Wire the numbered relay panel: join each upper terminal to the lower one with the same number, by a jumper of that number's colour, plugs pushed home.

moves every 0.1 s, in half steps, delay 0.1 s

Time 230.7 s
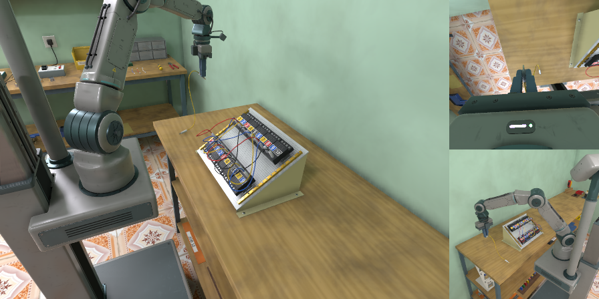C533 R476585526496600497537498407007e434508454

R418446463490496521500
R453478439494498514500
R489508418e483464446
R521526401
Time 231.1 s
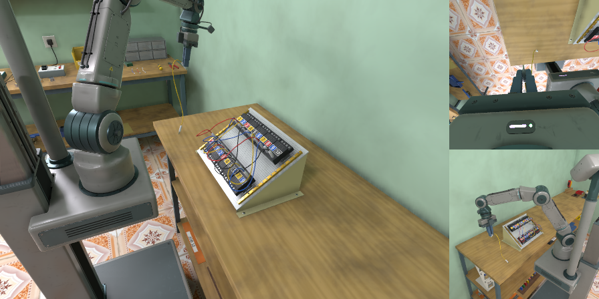C533 R461575519482598490541498409007e431503447

R535530397498500501500
R543528395
R543526395
R540528394
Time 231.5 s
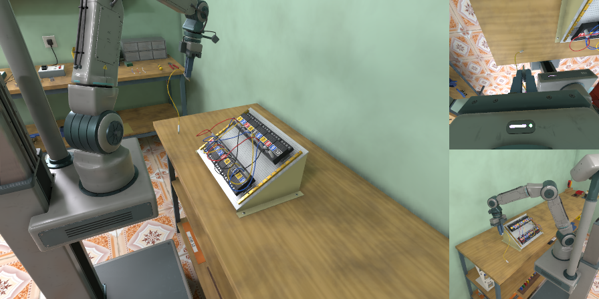C533 R467581499481598489541498409007e430497435

R536534394
R532538396
R530540397
R532536396
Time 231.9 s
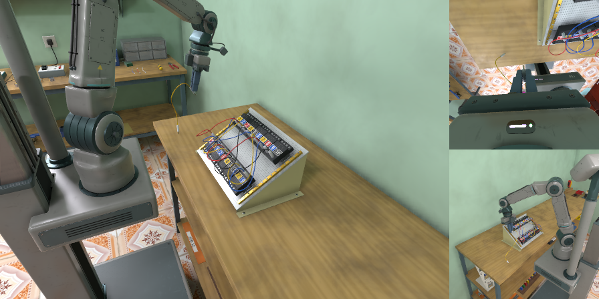C533 R474587477481598489541498409007e431493425

R537532396
R542532398
R544538406
R543556422
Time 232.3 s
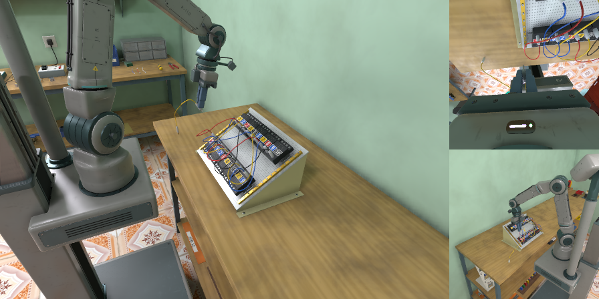C533 R482594457481598489541498409007e432491418

R542572441
R541576466e543522550
R538568487
R528550502
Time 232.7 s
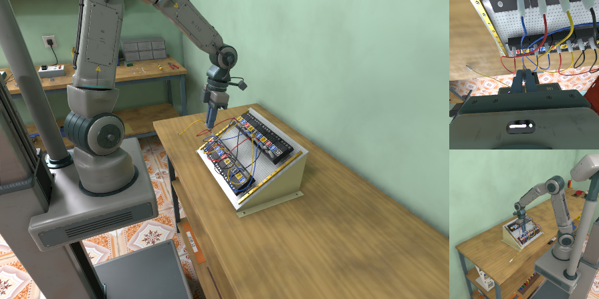C533 R490607444480597489540498409007e439494423

R518530504
R506512504
hold
hold
